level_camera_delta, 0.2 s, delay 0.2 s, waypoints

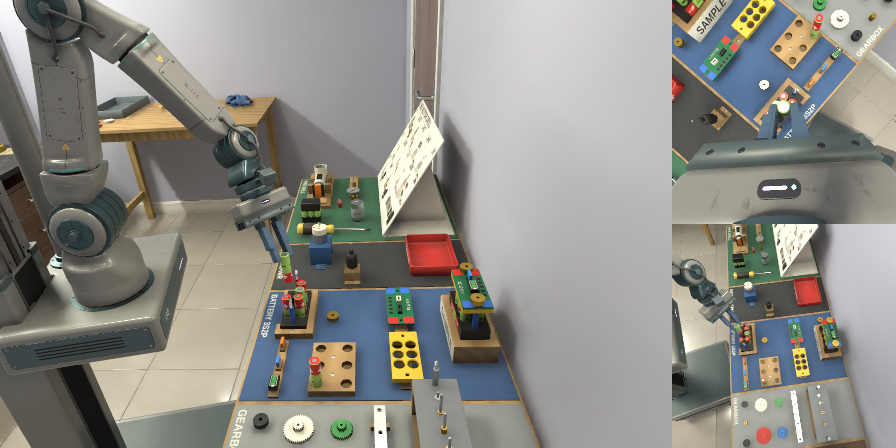R -137 467 752, 33 87 -36, -74 0 -67, 17. Base. Camera 623, -3 48 88, 100 6 0

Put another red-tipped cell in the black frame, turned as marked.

R496562506500500500496 B500500500
